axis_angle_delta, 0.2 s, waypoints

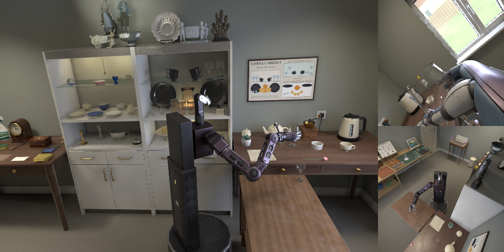R 587 -328 1104, 84 53 -10, 53 -85 -1, 57, tips 12 5 106, 17 78 107, 3 73 105, -11 73 102, -23 75 92. Base. Camera -724 -1503 1790, 39 85 -35, 90 -44 -6

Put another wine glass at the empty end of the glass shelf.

position: -2.4 1.5 6.9; rotation: 0.03 0.02 1.00 2.0; gripper: 4.3; thumb: 0.1 2.6 -0.2; index: 0.0 -1.1 0.1; middle: 0.1 -1.6 -0.3; ring: 0.0 0.0 0.0
base: 0.0 0.0 0.0
